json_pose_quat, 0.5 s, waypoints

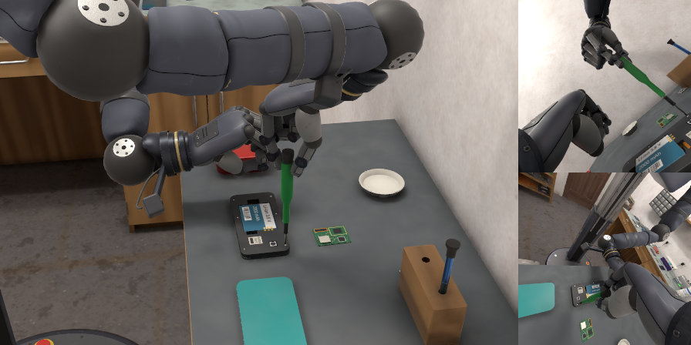R 494 -147 1022, -2 3 -100, -89 46 3, 2, tips 17 35 124, 17 59 125, 6 45 63, -10 43 56, -22 42 50. L 485 -37 959, 84 25 -49, -51 3 -86, 0, tips 21 -44 80, 18 -48 125, 6 -43 74, -10 -40 67, -22 -39 60. Base. Camera 509 -868 1489, -6 83 -56, 100 7 -1
{"right": {"position": [0.494, -0.147, 1.022], "rotation": [0.001, -0.519, 0.855, 0.018], "gripper": 0.002, "thumb": [0.017, 0.035, 0.124], "index": [0.017, 0.059, 0.125], "middle": [0.006, 0.045, 0.063], "ring": [-0.010, 0.043, 0.056], "little": [-0.022, 0.042, 0.050]}, "left": {"position": [0.485, -0.037, 0.959], "rotation": [0.429, -0.644, 0.574, -0.267], "gripper": 0.000, "thumb": [0.021, -0.044, 0.080], "index": [0.018, -0.048, 0.125], "middle": [0.006, -0.043, 0.074], "ring": [-0.010, -0.040, 0.067], "little": [-0.022, -0.039, 0.060]}, "base": [0.000, 0.000, 0.000]}

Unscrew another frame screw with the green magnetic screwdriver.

{"right": {"position": [0.492, -0.147, 1.019], "rotation": [-0.005, -0.712, 0.702, 0.015], "gripper": 0.000, "thumb": [0.020, 0.061, 0.113], "index": [0.021, 0.033, 0.113], "ring": [-0.011, 0.042, 0.056]}, "left": {"index": [0.017, -0.048, 0.124], "middle": [0.006, -0.043, 0.075]}}
